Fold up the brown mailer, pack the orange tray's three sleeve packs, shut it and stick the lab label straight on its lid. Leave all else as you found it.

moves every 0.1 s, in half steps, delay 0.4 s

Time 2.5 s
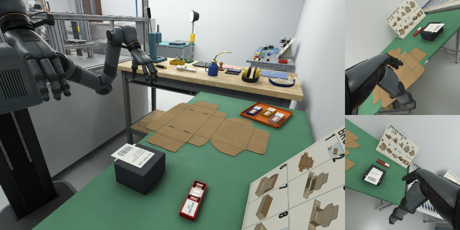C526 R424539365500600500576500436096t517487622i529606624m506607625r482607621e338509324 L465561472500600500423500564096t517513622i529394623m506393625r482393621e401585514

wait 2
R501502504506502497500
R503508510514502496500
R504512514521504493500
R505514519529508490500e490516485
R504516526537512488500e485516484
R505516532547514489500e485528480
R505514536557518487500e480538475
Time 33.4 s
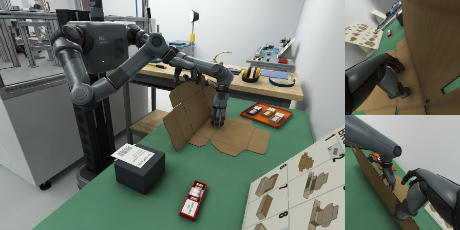C526 R519563451521598498597479489039t516509615i527584617m506544575r487540567e415570428 L557607461501600499527500596055t516485623i527415625m506411624r484410621e500544539

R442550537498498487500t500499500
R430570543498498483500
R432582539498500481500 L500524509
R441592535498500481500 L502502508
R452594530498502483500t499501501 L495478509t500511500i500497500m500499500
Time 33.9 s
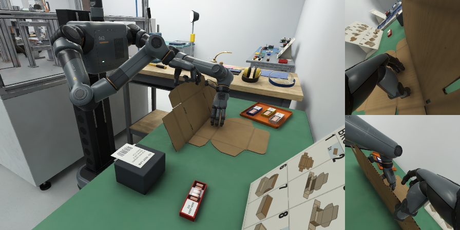C526 R517565452523597498597477489039t517509615i527584617m506544575r487540567e412572429 L557607461501600499527500596056t517485623i527415625m506411624r484410621e500544539

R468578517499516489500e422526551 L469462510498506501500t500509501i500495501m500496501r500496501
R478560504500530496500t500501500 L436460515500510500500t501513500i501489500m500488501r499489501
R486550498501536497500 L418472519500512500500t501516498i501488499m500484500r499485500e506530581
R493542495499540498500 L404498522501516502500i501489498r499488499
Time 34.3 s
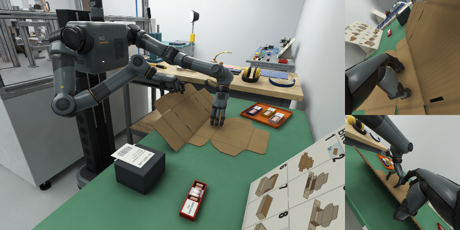C526 R502582461536593496593464490040t518508615i527584617m506544575r487540567e387583435 L557607462500600500527500596064t516491624i527412625m506410624r484410621e501545541

R498530492500538500500 L410526521501516502500
R499516494500522500500 L447544510i500496499
R504502494501510502500t500501499i500499500 L485548501
R515488481504510509500t500506500i500494500m500500499r500500498 L496548497
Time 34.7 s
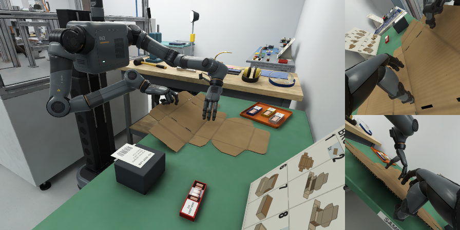C526 R497596463540591488587458474039t517509616i527584617m506544575r487540567e375589448 L546599465501600500532500595090t517506623i528401625m506399625r483399622e503552557

R531478472508512516500t500512499i499488498m500500497r500500497 L498546501
R545478469508508516500t501522497i499480495r500500497 L499540503504502503500
R554482465508502512500t501523496i499483495m500500497r500500497 Lt499499500m500499501
R558492463508500512500t501524494i499486495m500500497r500500497
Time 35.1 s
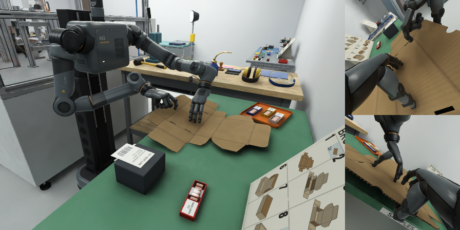C526 R496600462537591481580458458039t517509615i527584617m506544575r487540567e376592457 L534605467501600499538500592096t517513622i529394623m506393625r482393621e500558564

R555504467506500513500e561484471 L498530501t498499500
R550518469505500511500t500506496i500502499m500499500r500500501e550484469 Lm500500502
R543526470506500508500t499493498i501511499m500500503r500500503e536488483
R535526476t499484499i502517499m500500505r500500505 Lt498498500
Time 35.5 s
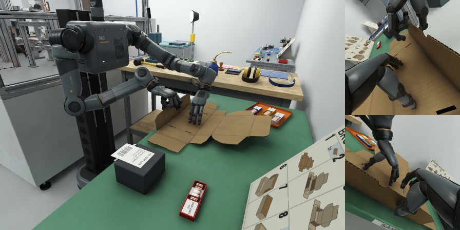C526 R504597456527595484581469451019t518519615i525565613m506544572r487540564e390592457 L534608467501600497538502592096t518513621i529394623m506393623r482393621e500559564

R525524483502500504500t499484499 Lt498497500m500500502
Rt500487499
Rt500492499 Lt498496501
Lt499495501m500501502
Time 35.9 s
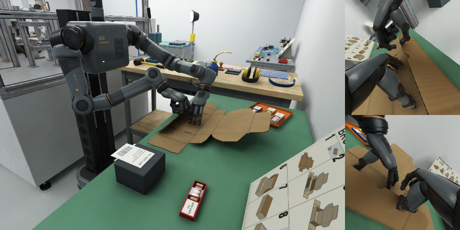C526 R513599450519597489583478450007t518530610i525563610m506544571r487540563e401589453 L534608467501600497538503593096t518513621i529394623m506393624r482393621e499559565

hold
hold
Rt500499499
Lm500502501
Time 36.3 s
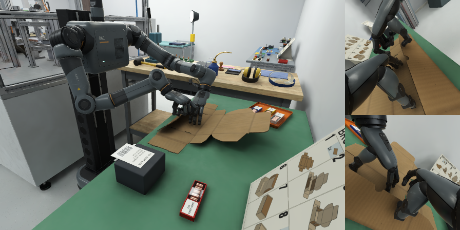C526 R516601449518598489584479449030t517514608i527576609m506544575r487540567e403588452 L534608467501600496538503593096t517512621i529394623m506392625r482393621e499559565

hold
Rt500500499
R501508497t499499499i500501500
R487494504498500496500 Lm500503502
R473482513497500493500t499497500i500503501
R463478520494500492500t500497500
R461482521494500492500t500496501i500503502
R465492519497500493500t500497502
